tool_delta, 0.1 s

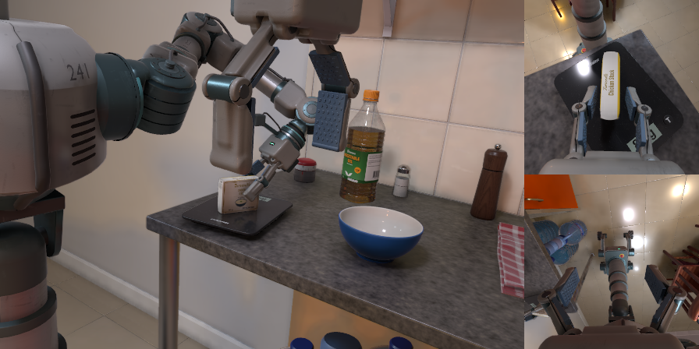R 22 69 289, 0 100 0, -65 0 -76, 96. L -15 281 870, -61 72 -35, -47 3 88, 44. Base. Camera 344, 2 27 96, 100 -7 0

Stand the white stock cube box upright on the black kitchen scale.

R500500500 L501500494500500500526 B500500500
